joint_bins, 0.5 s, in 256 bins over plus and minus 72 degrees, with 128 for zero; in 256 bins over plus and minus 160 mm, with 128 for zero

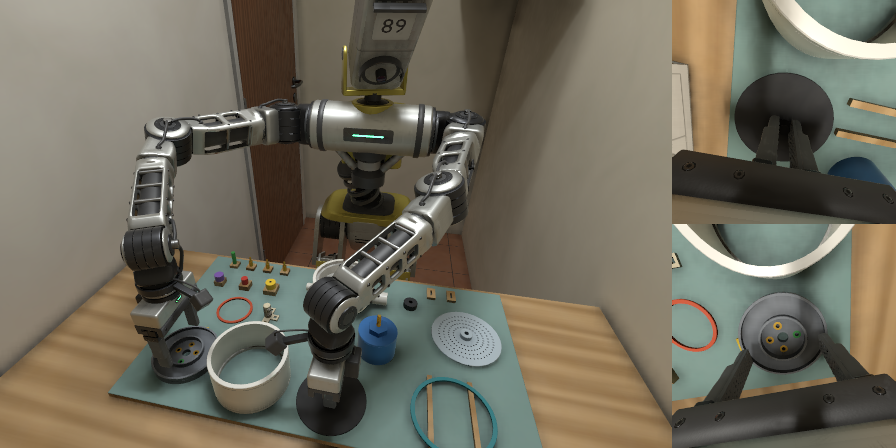R joints 96 40 -112 70 -79 75 -64, 546 -287 60, 0 0 -100, 100 2 0, 83. L joints 85 -9 -107 29 -78 77 -54, 579 6 28, 1 0 -100, -100 2 -1, 13. Torso joints 393. Base. Camera 915 73 583, -83 -15 -53, -19 98 1

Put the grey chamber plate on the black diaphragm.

128 128 128 128 128 128 128 193 131 130 129 133 128 130 131 25 128 128 128 128
